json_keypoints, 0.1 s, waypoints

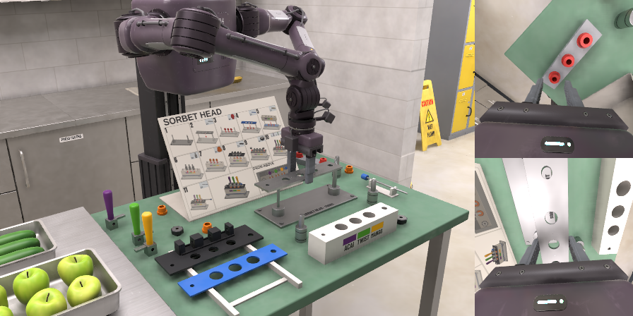R 481 -46 137, 0 0 -100, 97 -26 0, 56. L 241 332 70, 0 0 -100, 50 -86 0, 42. Base. Camera 1066 -984 604, -61 71 -36, 77 64 -2
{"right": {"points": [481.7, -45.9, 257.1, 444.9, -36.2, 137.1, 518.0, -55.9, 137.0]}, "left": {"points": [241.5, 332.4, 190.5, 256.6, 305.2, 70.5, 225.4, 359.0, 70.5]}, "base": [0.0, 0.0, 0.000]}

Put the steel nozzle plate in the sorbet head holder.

{"right": {"points": [459.9, 26.6, 267.1, 429.4, 34.7, 147.2, 489.4, 19.0, 146.9]}, "left": {"points": [240.7, 333.0, 190.4, 256.1, 304.6, 70.7, 224.9, 358.3, 70.1]}, "base": [0.4, -0.8, 0.000]}
